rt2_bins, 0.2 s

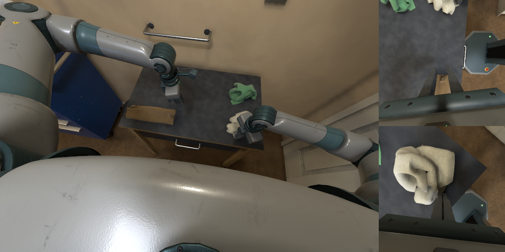R 404 -205 773, 8 4 -100, -89 -44 -9, 1. L 469 101 912, 3 -17 -99, -99 -17 0, 30. Base. Camera 113 9 1471, 41 6 -91, 15 -99 0

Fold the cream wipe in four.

0 129 129 128 127 129 130 255 128 128 128 128 128 128 195 128 128 128
